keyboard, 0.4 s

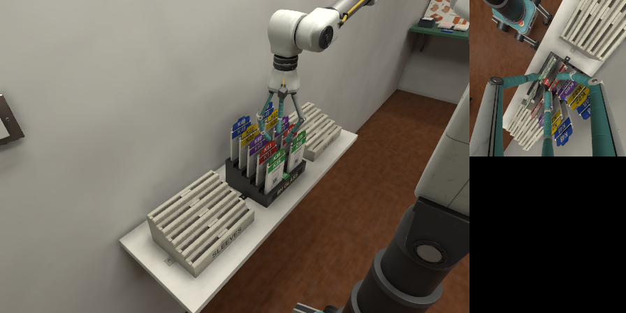R 129 451 696, 1 100 0, -77 1 64, 45, tips 0 -29 199, 25 14 199, -25 14 199. Base. Camera 698, 0 60 80, 100 0 0

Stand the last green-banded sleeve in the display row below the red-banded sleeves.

> r42 z9
